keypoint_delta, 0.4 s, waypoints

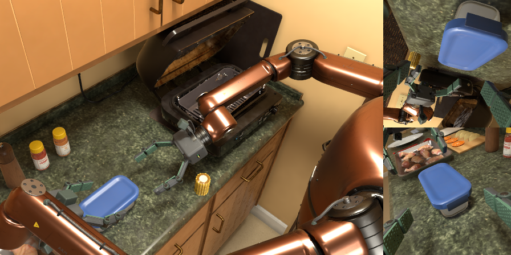R -52 865 638, -79 41 -46, -50 0 86, 120. L -155 835 526, 53 58 62, -76 0 65, 120. Camera 960, 6 72 69, 100 -9 0

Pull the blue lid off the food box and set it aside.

R442571468496501508503501496 L490558529507499495495499505
